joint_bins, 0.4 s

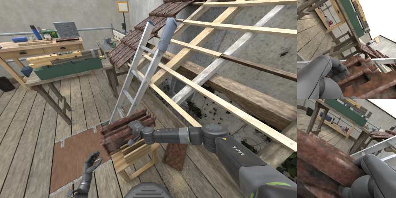R joints 60 13 -102 83 -4 -35 90, 473 126 746, 20 32 -93, 79 51 34, 16, tips 18 38 124, 23 70 128, 4 67 127, -13 67 122, -30 69 110. L joints -4 0 46 46 128 -71 -47, 334 343 654, 75 -64 16, -65 -76 6, 46, tips 15 -16 125, 21 -78 125, 4 -78 125, -12 -79 122, -27 -80 109. Torso joints 301. Base. Head 0 40. Camera 93 7 1399, 74 0 -67, 0 -100 0

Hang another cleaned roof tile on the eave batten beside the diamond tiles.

141 132 131 145 146 117 119 2 128 128 128 128 128 128 128 128 128 128 128 128 128 128 128 129 129 128 126 128 127 127 123 128 128 128 128 128 128 128 128 128 128 128 128 128 128 128 129 128 128 128 128 128
